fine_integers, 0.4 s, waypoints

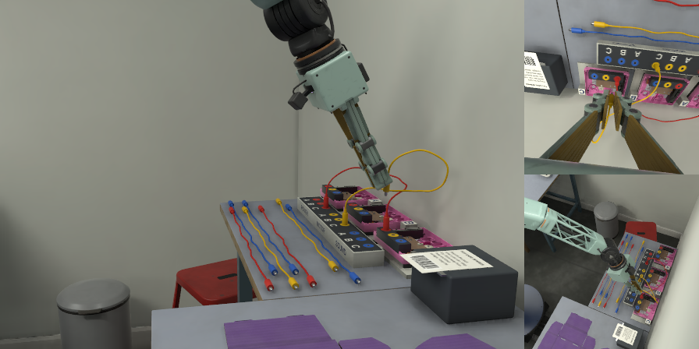R 956 290 162, 48 -2 -88, 3 100 0, 10. Base. Camera 550 -660 385, 19 96 -21, 98 -19 0
95589,28970,16196,360,26441,-126,986,0,0,0

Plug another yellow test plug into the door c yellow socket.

96425,26754,11720,-44,26172,-75,0,-10,-5,3
